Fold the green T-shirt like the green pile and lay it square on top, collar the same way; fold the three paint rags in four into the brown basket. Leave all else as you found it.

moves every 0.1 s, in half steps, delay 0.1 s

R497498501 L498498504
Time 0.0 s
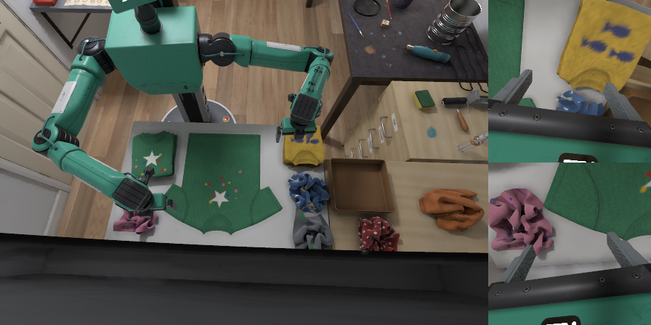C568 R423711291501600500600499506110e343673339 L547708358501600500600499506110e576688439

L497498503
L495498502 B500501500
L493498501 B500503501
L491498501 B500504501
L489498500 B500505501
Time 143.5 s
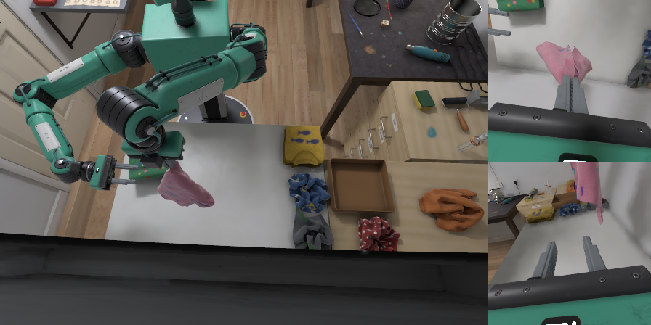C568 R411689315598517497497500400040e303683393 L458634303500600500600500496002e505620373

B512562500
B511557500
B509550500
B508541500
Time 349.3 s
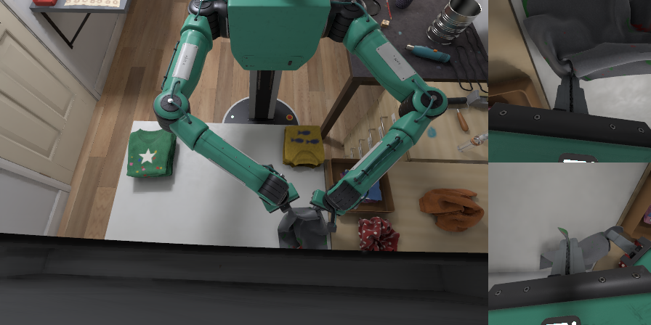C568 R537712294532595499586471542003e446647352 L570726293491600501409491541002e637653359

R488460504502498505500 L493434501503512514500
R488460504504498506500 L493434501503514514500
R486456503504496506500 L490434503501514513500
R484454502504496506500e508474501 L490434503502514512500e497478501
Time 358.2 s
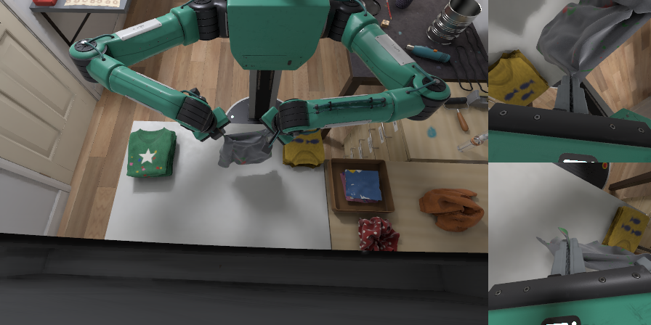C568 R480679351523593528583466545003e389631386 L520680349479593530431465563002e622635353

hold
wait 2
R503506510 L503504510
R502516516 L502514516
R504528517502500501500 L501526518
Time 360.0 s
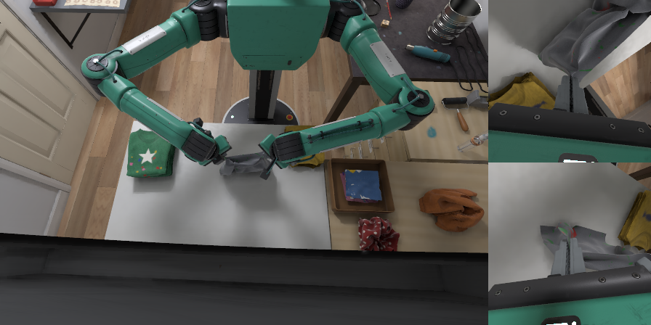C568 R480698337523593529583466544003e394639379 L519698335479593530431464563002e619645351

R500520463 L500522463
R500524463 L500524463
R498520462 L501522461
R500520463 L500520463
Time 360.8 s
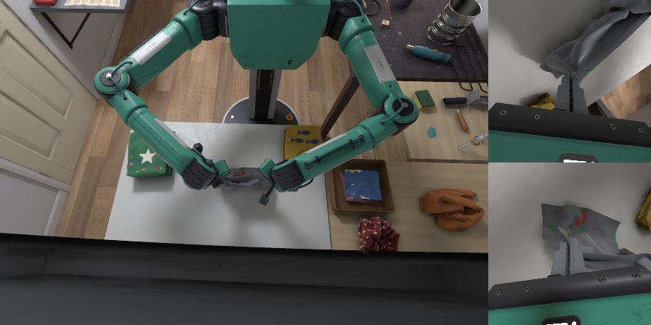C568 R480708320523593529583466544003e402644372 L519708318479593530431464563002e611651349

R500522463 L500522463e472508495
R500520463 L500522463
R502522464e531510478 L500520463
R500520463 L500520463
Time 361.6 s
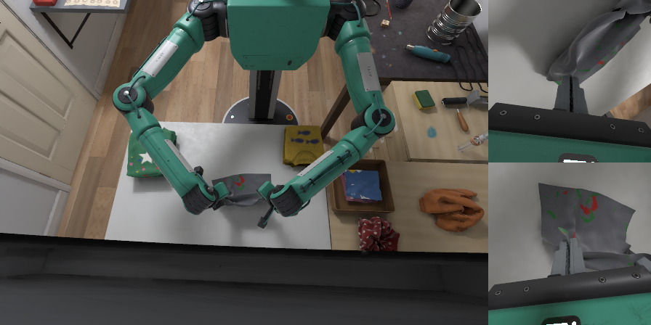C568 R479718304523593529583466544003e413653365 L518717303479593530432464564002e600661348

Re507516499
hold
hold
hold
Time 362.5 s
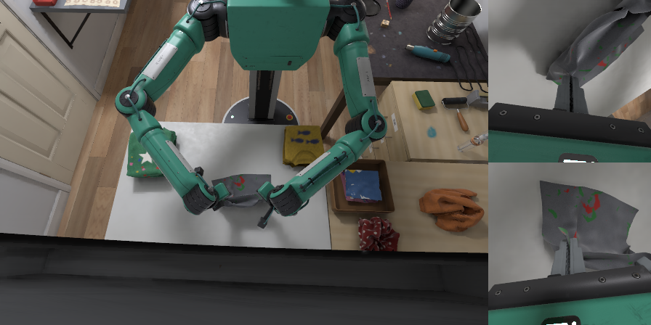C568 R479718305522594526583468545003e412658366 L518718304480594527431467565002e600670350

R499508528488498502500 L499512534487502499500
R499514528488498502500 L500514532487502499500
R500516526488500504500 L498514532487500499500
R498516525488500504500 L499514530489500500500
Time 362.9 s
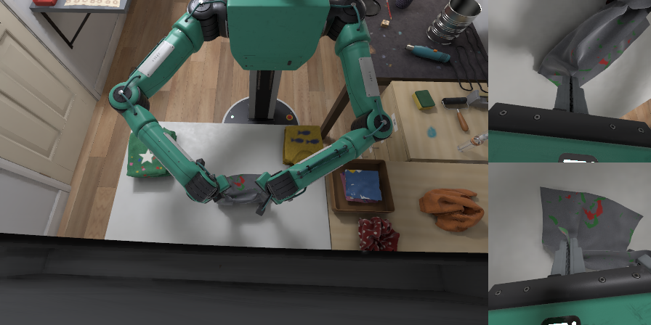C568 R479721310520596518584473548003e406658370 L517721310481596519431473568002e606672351

R498516525487498501500 L499516530489500500500
R498518525487496501500 L500520530488500497500
R497520523488496502500 L499522530488500497500e513506505
R498520521488496502500 L499522528487502499500e511506505
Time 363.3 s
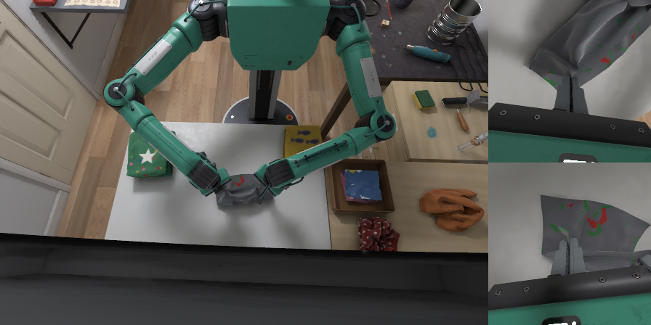C568 R478725315519598509583479551003e401659374 L517725316482598510431480570002e610674353

R498522521488496504500 L501522524487502499500e511508505
R498524521486496503500 L501524524487500499500
R501524520486496503500 L499524523488500497500
R499526517486496503500 L500526522488500497500
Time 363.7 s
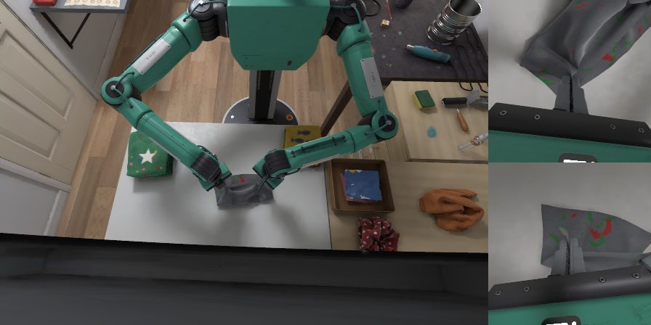C568 R478730319517599500582486555003e397660378 L516730321483599501431487571002e613676354

R499528513485496505500 L499528517486500498500
R500530511486496503500 L501530513486500498500
R501524507488496502500 L501524507487500499500
R501516503491498501500 L501518503
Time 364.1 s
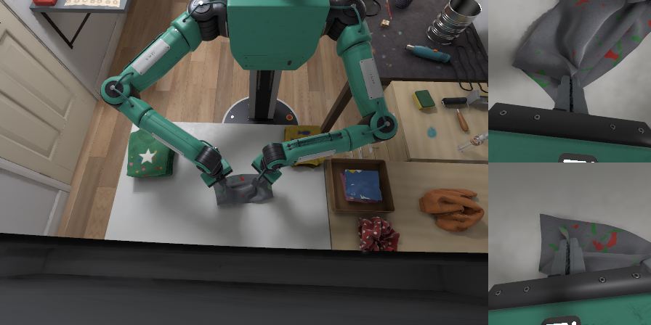C568 R477736322515598491581493559003e395663380 L516736325484598491431496572002e614678355

L502508501496500500500
R501502503497500501500
hold
hold
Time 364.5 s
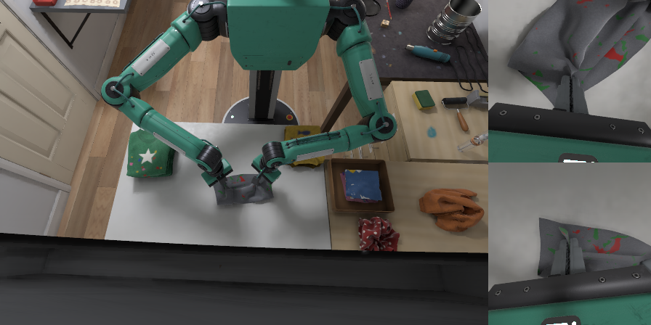C568 R477739322515598487580496559003e394664381 L516739325484598487431498572002e614680355

R501500507 L500502504
R502504512 L501504507
R501504509
hold
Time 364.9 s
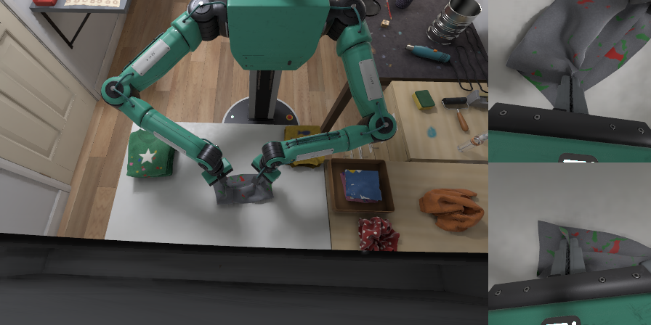C568 R477740323514598486580497559003e394664381 L516740325484598487431498572002e614680355

hold
hold
L502500501
R501500503 L501502503
L501502503
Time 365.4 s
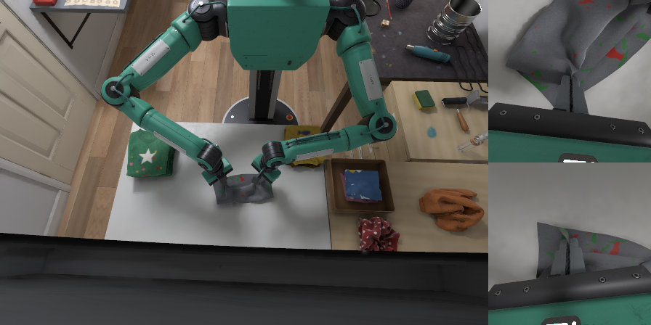C568 R477740323514598486580496559003e394664381 L516740325484598487431498572002e614680356

R502502501
L500502500
R502500501500500500514 L500502500500500500515
R501498503500500500505 L501502503500500500506
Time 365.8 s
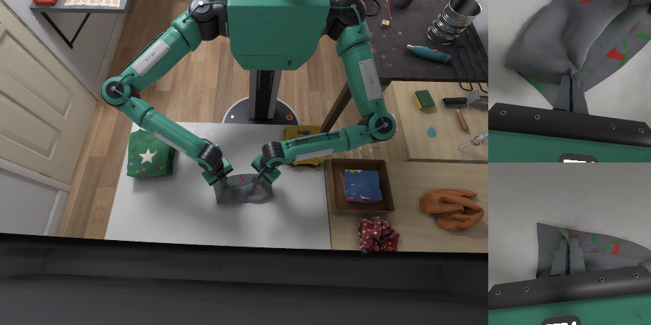C568 R477740323514598486580496559003e394665381 L516741325484598487431498572004e614680356

R501496503 L501500503
R497498501 L506500502500500500505
R494500500500500500511 L510500502500500500514
R489500500 L511500500
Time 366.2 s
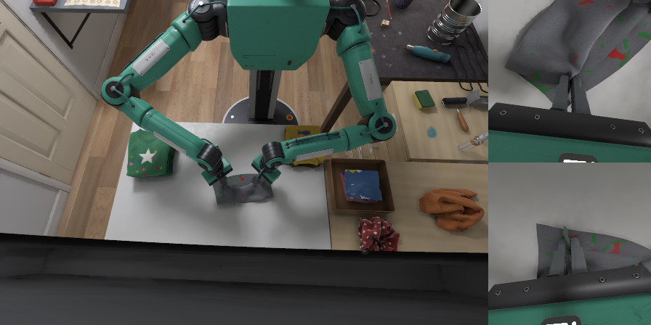C568 R477740323514598487580496559006e394665382 L516741326484598488431498572006e614680356

R489500500500500500515 L511502500500500500521
R491500501 L513502501
R491502501499500502506 L512502503500500500522
R489502500 L510502502
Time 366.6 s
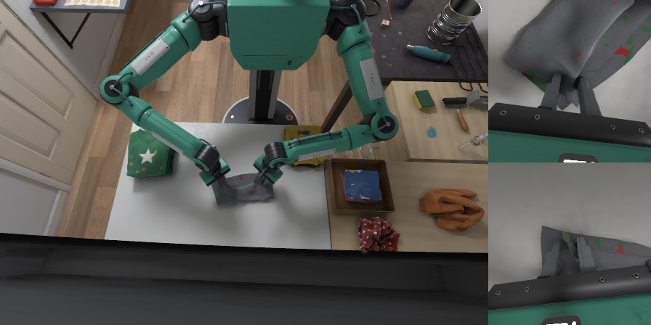C568 R475740323515598487580496559028e393664383 L518741325484598488431498572034e616680356

R487502501500500500506 L511502500500500500507
R487502501 L513502501
R487502501500500500506 L513504501501500498507
R487504499 L513504501
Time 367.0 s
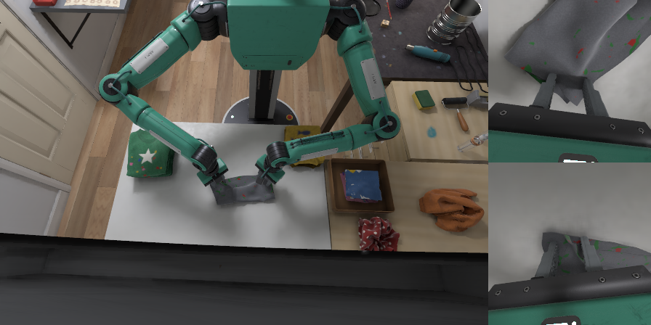C568 R472740323515598486580496560039e391664384 L520741326484598487431498572048e618680357

R489504500 L513502501
hold
R495502502
hold
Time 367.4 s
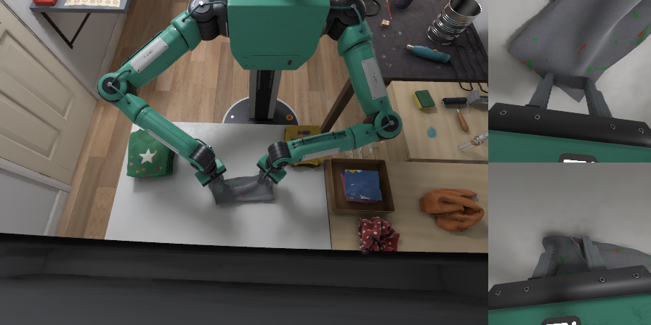C568 R471740322515598486580496560039e390664385 L521741326484598488431498572048e619680357

hold
hold
R499494502 L502496501
R499484502 L502486501
R502468501 L502468501
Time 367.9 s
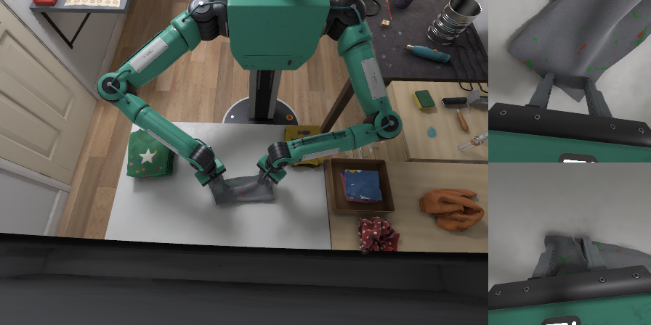C568 R470740322515598486580496560040e390663385 L521740325485598488431498572048e619680357

R504452502 L501452503
R503444503 L501442503
R501444503 L501444503
R502464501 L501464503
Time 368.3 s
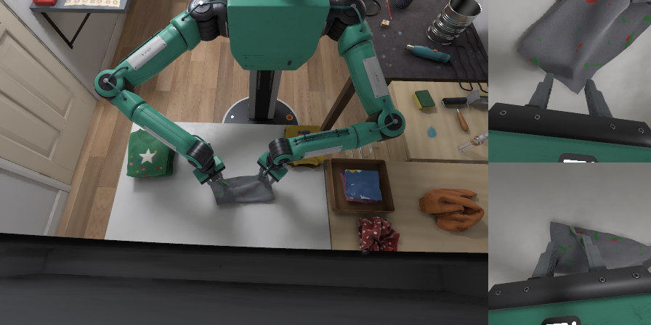C568 R470731322514598486580496560040e389660386 L521732325485598488431498572048e620676356

hold
hold
hold
R501502507501498503503 L501502503
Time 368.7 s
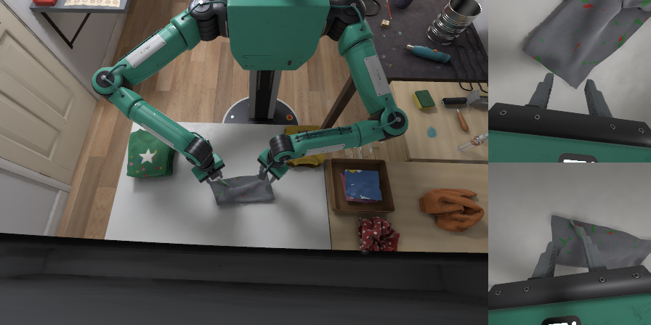C568 R470727322515598486580496560040e389659386 L521728325485598488431498572048e620674355

R500508511501498503493 L501508503
R498514514501496503500 L502514501
R496518516503494503492 L502518501
R497520514503494503500 L502522501
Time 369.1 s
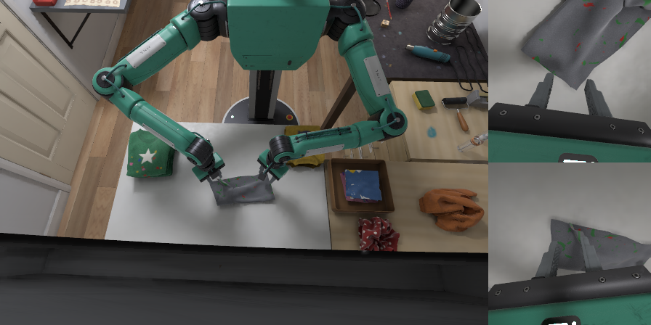C568 R470729324513598487579497561033e389659386 L521729325485598488431498572048e620675355

R500522511503496503500 L501524503
R501524507 L501524503
R501522503 L501524503
R502522501500498500500 L502524501
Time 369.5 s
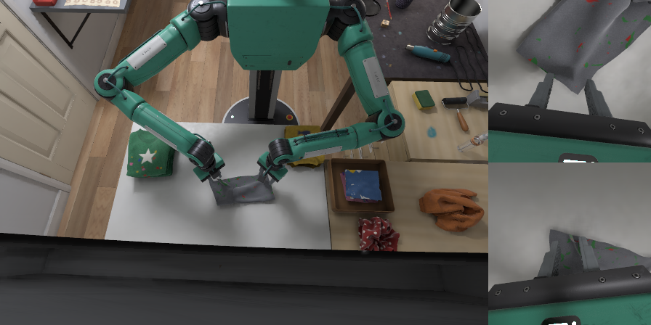C568 R469734326512599490577497563028e389661386 L521735325485598488431498572048e619677356

R502520501 L501524503
R501516503 L501518503
R501510503 L502512501
R501504503 L502504501
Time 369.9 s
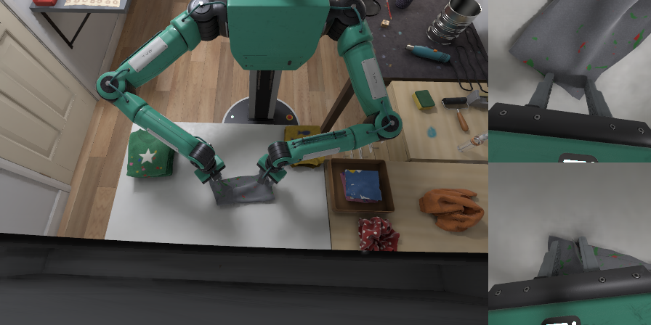C568 R470739326512599490577497564028e390663386 L521740326485598488431498572048e619680357

hold
hold
hold
R502500501 L502500501
R502502501499500502490
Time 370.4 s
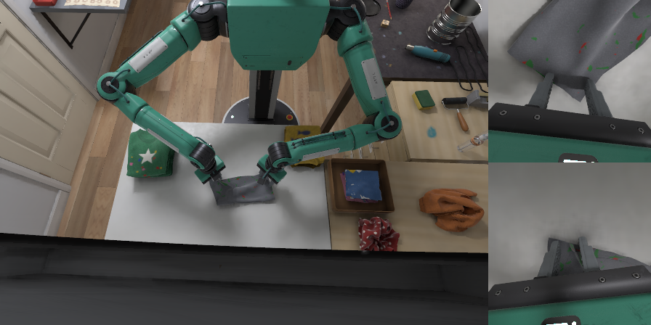C568 R469740326512599490577497564028e390664386 L521741325485598488431498572048e619680357

L501500503
R501498503500500500497 L501500503
R501498503500500500491
hold
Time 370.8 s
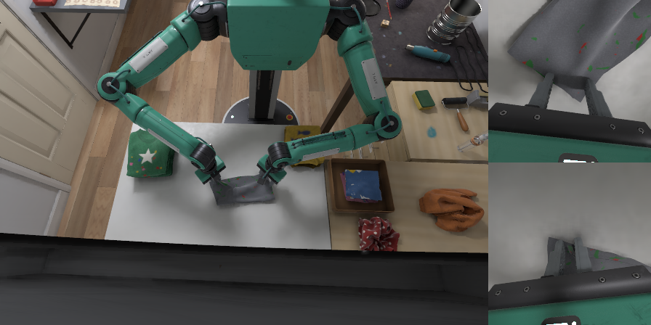C568 R470740326511599490577498564009e390664385 L521741325485598488431498572048e619680357

R502498501500500500497
hold
R502498501500500500507
R501498503
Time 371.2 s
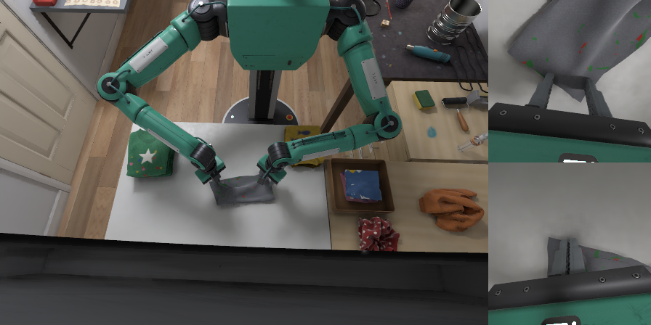C568 R470740326511599490577498564002e390664385 L521741325485598488431498572048e619680357

hold
R501498503500500500497
hold
hold
R502498501500500500507
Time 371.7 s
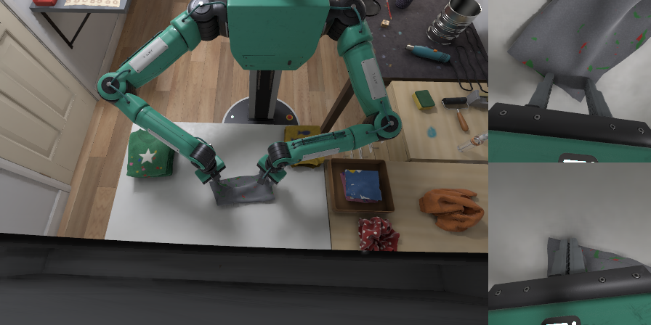C568 R470740326511599490577497564002e390664385 L521741325485598488431498572048e619680357

hold
hold
R501498503500500500495
hold
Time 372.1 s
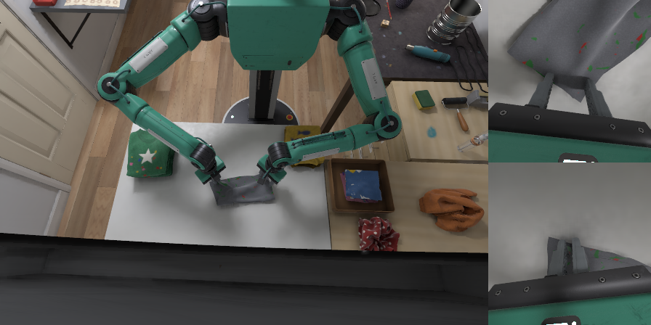C568 R470740326511599490577497564009e390664385 L521741325485598488431498572048e619680357

hold
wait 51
R500496500
R497496501
R495494502
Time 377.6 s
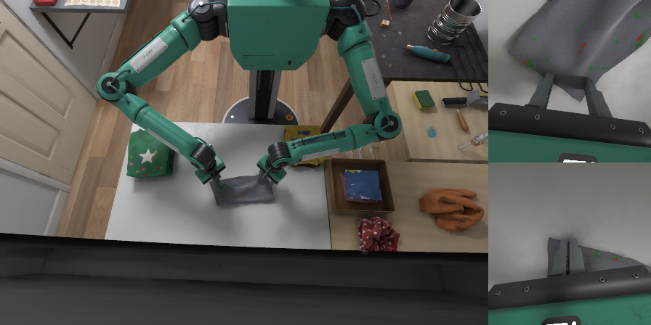C568 R469740326512599490577497564002e390664386 L521741325485598488431498572048e619680357

R493494501
R491494501
R491494501
R491494501
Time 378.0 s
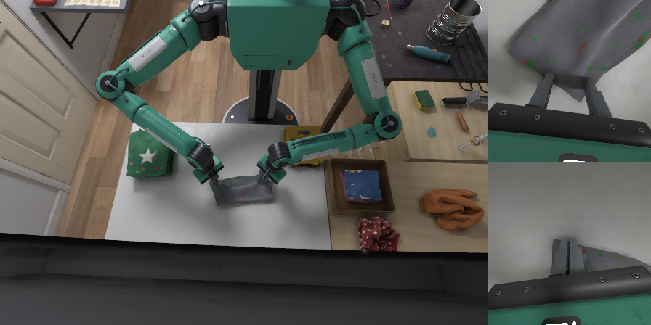C568 R467739326512599490577497564002e389663386 L521741325485598488431498572048e619680357

R489496500
R488498502
R488498502498500499500
R491498501
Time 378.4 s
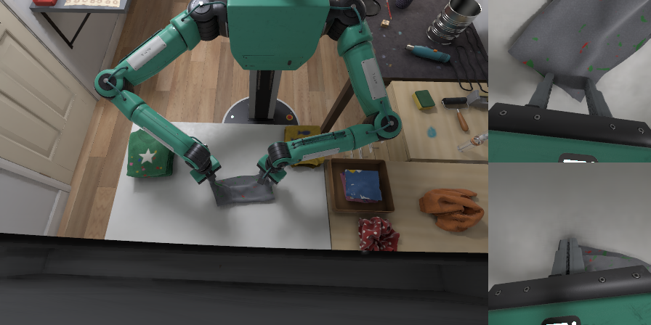C568 R465739326512599490577497564002e388663388 L521741325485598488431498572048e619680357

R491500501
R491500501
R489500500
R491498501
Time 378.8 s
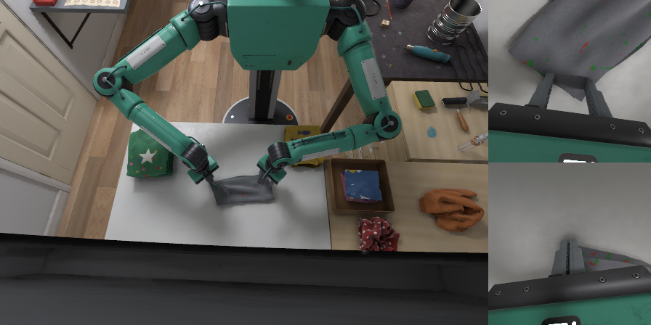C568 R463739325512599490577497564002e387663389 L521741325485598488431498572048e619680357

R493498501
R495498502
Re502492496
hold
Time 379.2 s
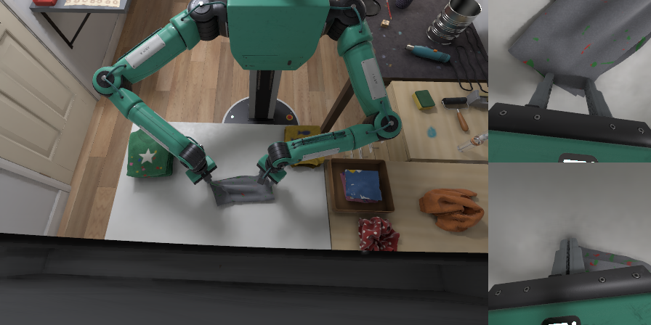C568 R461739325512599490577497564002e386663390 L521741325485598488431498572048e619680357

R502498501
hold
hold
R502500501500500500508
R502502501499500502518
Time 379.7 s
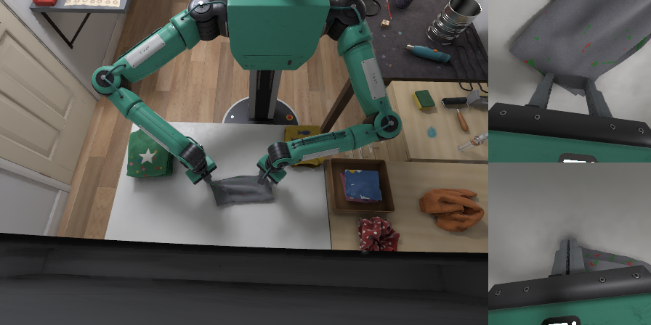C568 R461739325512599490577497564006e386662390 L521741325485598488431498572048e619680357

hold
R501498503500500500500
hold
R501496503
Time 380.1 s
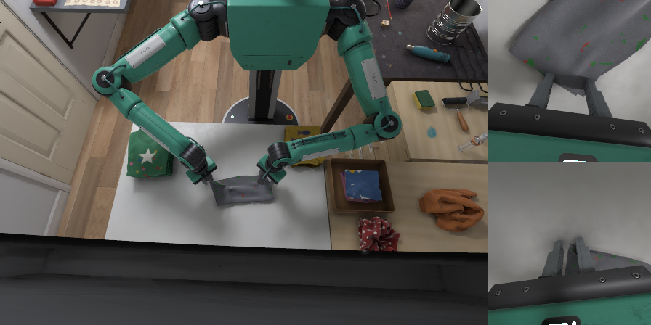C568 R461740325512599490577498564020e386662390 L521741325485598488431498572048e619680357

hold
R502496501500500500505
R502498501
hold
R501498503500500500497
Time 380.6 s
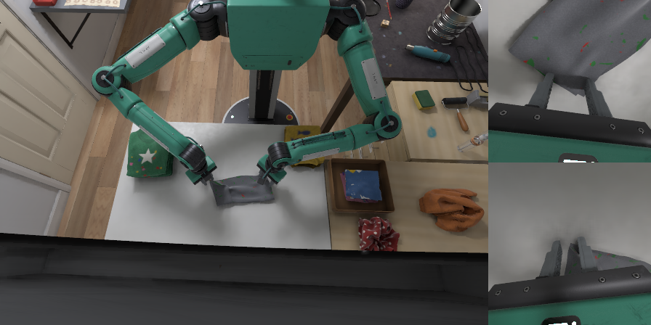C568 R461740325512599490577497564025e386662390 L521741325485598488431498572048e619680357

hold
hold
R504498502
hold
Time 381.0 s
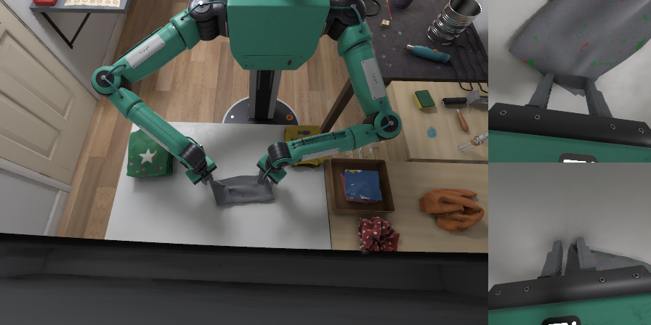C568 R461740325512599490577497564022e386662390 L521741325485598488431498572048e619680357

hold
hold
R494490508500500500504 L502498501
R488480514500500500508 L502494501
R482468518500504500500 L499484502
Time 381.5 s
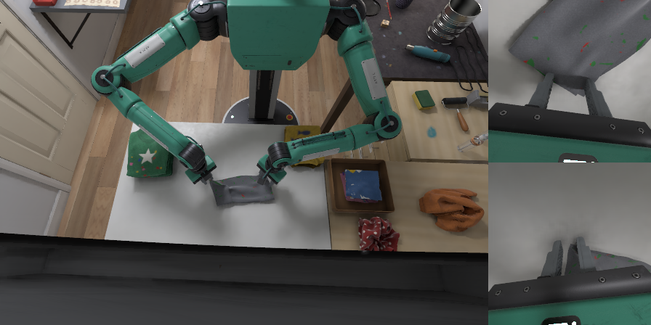C568 R460739326512599490577497564030e385661391 L522741325485598488431498572048e619680357

R479458520502508501508 L497474503
R475452518503510499500 L492464503
R477454514504512500507 L488460502500498500500
R479456513504512502500 L487466501501492498500
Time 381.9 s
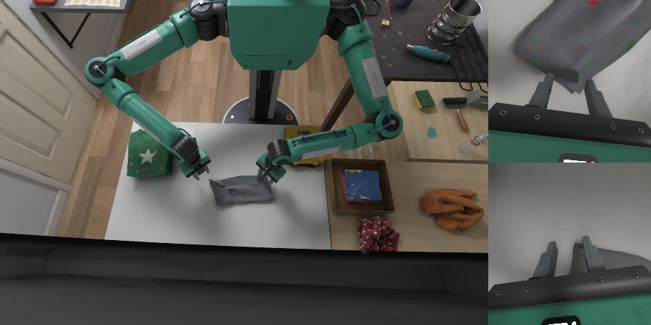C568 R455730330512599491580496559045e381658396 L520735326485598488431498572048e619678356

R484456508504512502507 L487476499503482499500
R486460507506510502500 L486484498504476500500
R486464507506510502506 L484486496507472499505
R486466507506510502500 L485486494507472499500
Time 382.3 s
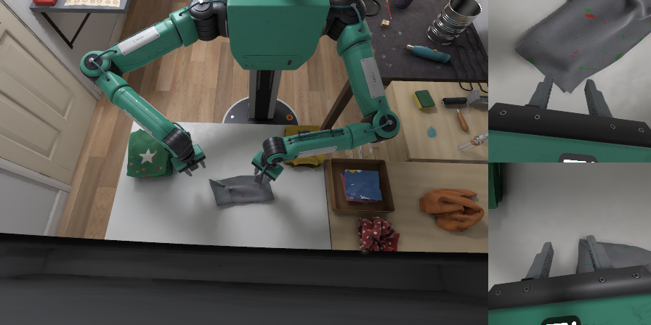C568 R451722331510599493585495552058e379654399 L517730325487598488421497562048e615676354

R488466508505510504507 L481486492507472499500
R491466507503510503500 L481490492505472498497
R491468505503510503506 L480490492505470498500
R491470505506510502500 L480490490507470499500
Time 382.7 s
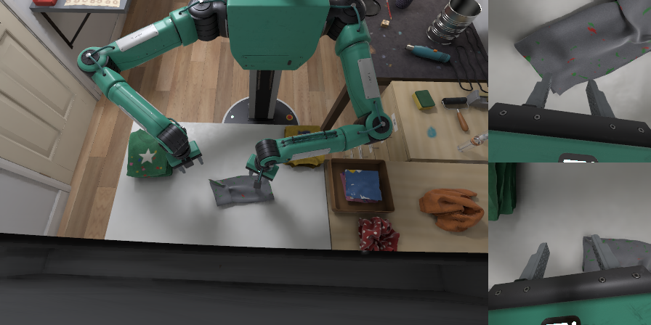C568 R448715332508600495589495545071e378652400 L513728323491599491410496543053e608676353

R493470506506508502507 L479492489507472499508
R494470504503508503500 L479494489505472498500
R496472505503510503508 L478496491505472498500
R496472505503510503500 L480498492505472498500
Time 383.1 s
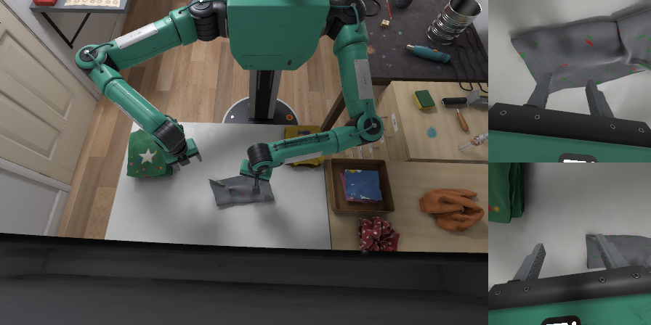C568 R446709333505600498592496539086e378650401 L508727320494600494403495523051e601676352

R497472503503510503510 L480500492505470498500
R497474501502508505500 L480506492503470497500
R497476501500508504510e504486491 L480512492503472497500
R499476502500508504500 L480518492504472495500
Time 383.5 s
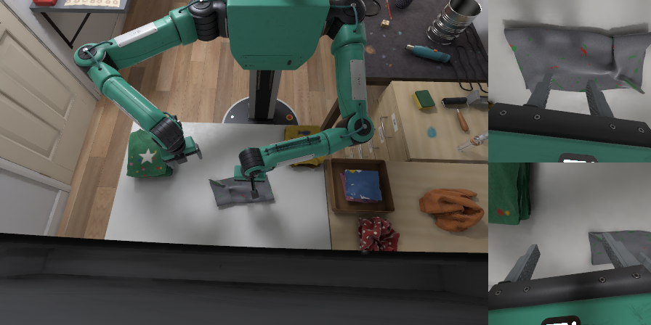C568 R445704333503600499594498533105e378648400 L503728318497600497400497501051e593676351

R499476502500508504504 L477520493503472497500
R499482502501506503500 L483518495503478497500
R501486503501506503500 L489510495501484498500
L494504498
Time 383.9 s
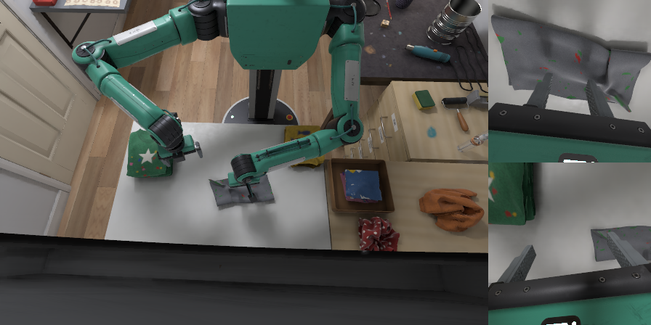C568 R445700333500600500596500527110e378646400 L498732316500600500402500483051e585678352

hold
L503498503500500500500
hold
L502500501
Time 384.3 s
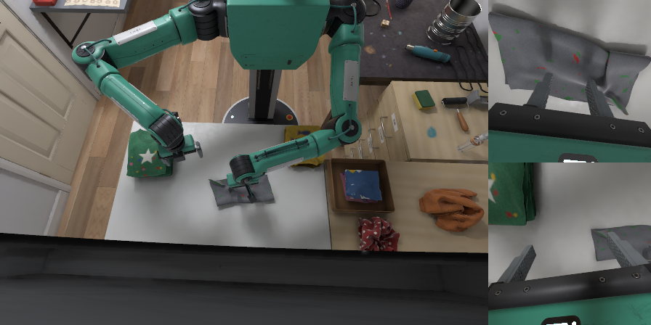C568 R445699333500600500596500527110e379645399 L498733316500600500402500480051e584678352

L500512500
L499524502
L499530502
L497528501
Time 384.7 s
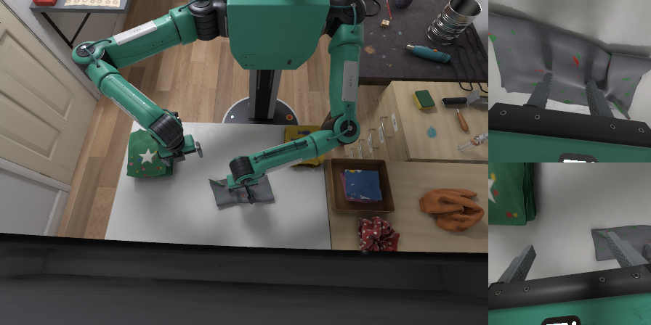C568 R445699333500600500596500527110e378645399 L498736316500600500402500481051e583680353

L497516501
hold
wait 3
L504500502
L503504503
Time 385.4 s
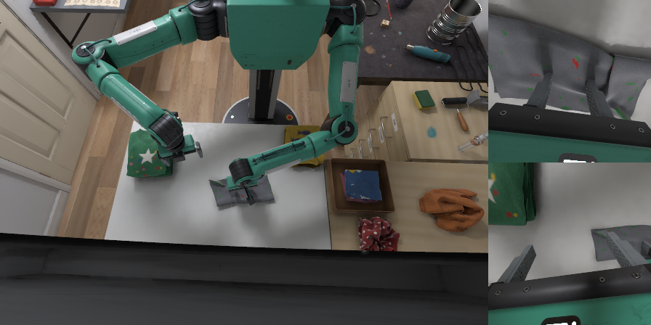C568 R445699333500600500596500527110e378645399 L497740316500600500402500481051e582682353

L501506503
L501504503
L502504501
L502504501
